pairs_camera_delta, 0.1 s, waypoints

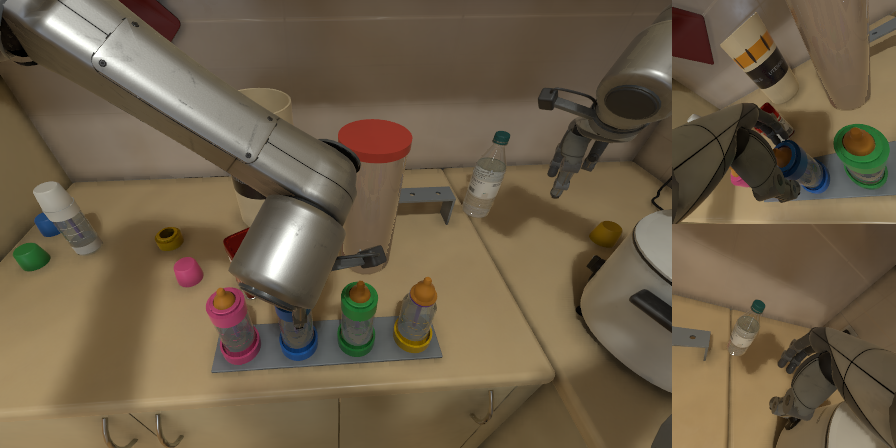R 384 -76 564, 0 74 68, 53 -57 63, 46, tips 13 19 134, 26 82 135, 7 82 135, -11 44 71. L -65 108 486, 2 74 67, 39 61 -69, 66, tips 12 -9 133, 26 -91 135, 7 -91 135, -10 -43 70. Base. Head -13 42. Camera 546, 0 -74 -67

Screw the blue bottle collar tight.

R: position x=-1 y=+0 z=+0 rotation rx=-0.1 ry=+0.3 rz=+0.2 grip=-1 thumb thumb_x=+0 thumb_y=+0 thumb_z=+0 middle middle_x=+0 middle_y=+0 middle_z=-1 ring ring_x=+0 ring_y=+0 ring_z=+0 | L: position x=-1 y=+0 z=+1 rotation rx=-0.1 ry=-36.6 rz=-32.3 grip=-1 thumb thumb_x=+0 thumb_y=+0 thumb_z=+0 index index_x=+0 index_y=-1 index_z=+0 middle middle_x=+0 middle_y=+0 middle_z=+0 ring ring_x=+0 ring_y=+0 ring_z=+1 | base forward=+0 left=+0 turn_left=+0.0 | head pan=+0.1 tilt=+0.0
